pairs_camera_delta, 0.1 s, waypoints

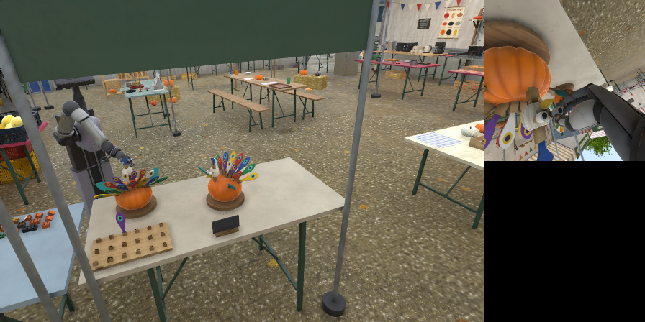R -675 27 1659, 54 41 -74, 67 32 67, 7, tips 12 30 104, 20 52 106, 5 47 104, -8 37 46. Base. Camera 936, -5 -90 -43

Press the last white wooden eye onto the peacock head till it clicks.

position x=+1 y=-1 z=+0 rotation rx=-1.4 ry=+2.0 rz=+0.5 grip=-7 thumb thumb_x=+2 thumb_y=+7 thumb_z=-2 index index_x=-1 index_y=-8 index_z=-3 middle middle_x=+0 middle_y=+0 middle_z=+1 ring ring_x=+0 ring_y=+0 ring_z=+0 | base forward=+0 left=+0 turn_left=+0.0
